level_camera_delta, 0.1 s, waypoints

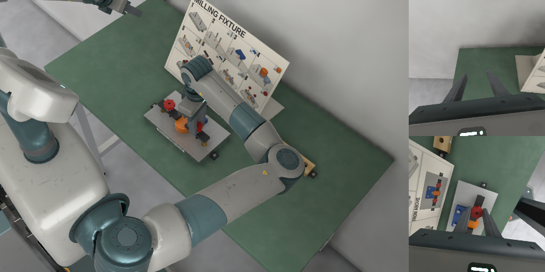R -4 1181 797, 0 100 0, -55 0 -83, 35. L -243 1121 1258, 36 77 53, 82 0 -57, 60. Camera 2124, 1 84 54, 100 -2 0

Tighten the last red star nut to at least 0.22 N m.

R499499500500500500465 L499500500500500500500
